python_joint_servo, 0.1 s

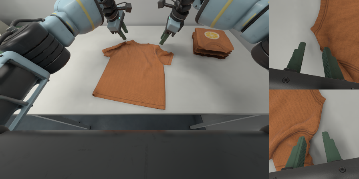R joints 129 23 -90 59 -84 77 -40, 709 -156 872, 21 22 -95, 95 -26 15, 32. L joints 123 3 -73 30 -95 70 -84, 772 57 865, 32 -36 -88, -88 24 -42, 34. Torso joints 288. Base. Head 0 60. Camera 216 0 1171, 50 0 -87, 0 -100 0
right.servo_j([2.253, 0.407, -1.567, 1.032, -1.470, 1.339, -0.704])
right.gripper.move(0.032)
left.servo_j([2.139, 0.051, -1.272, 0.528, -1.654, 1.227, -1.461])
left.gripper.move(0.034)
torso.move(0.288)
base.move(0.000, 0.000, 0.000)
head.move(0.000, 1.052)

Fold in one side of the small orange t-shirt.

right.servo_j([2.276, 0.424, -1.551, 1.031, -1.426, 1.410, -0.712])
right.gripper.move(0.036)
left.servo_j([2.160, 0.097, -1.266, 0.561, -1.634, 1.301, -1.457])
